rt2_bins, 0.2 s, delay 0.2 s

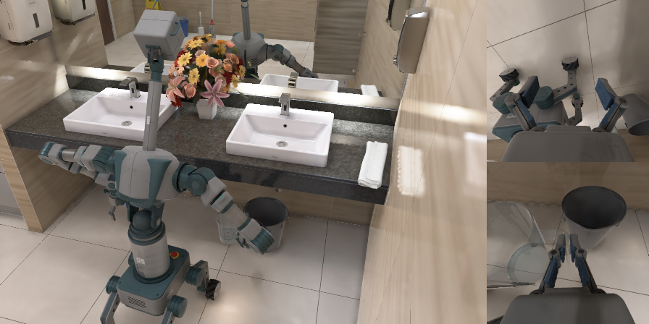R 444 -308 377, 86 26 -43, 28 -96 -2, 8. L 233 333 442, 0 0 -100, 97 -23 0, 96. Base. Camera -1026 -830 1842, 78 28 -56, 34 -94 0

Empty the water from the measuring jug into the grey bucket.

0 129 104 133 115 129 101 255 128 128 128 128 128 128 0 128 128 128
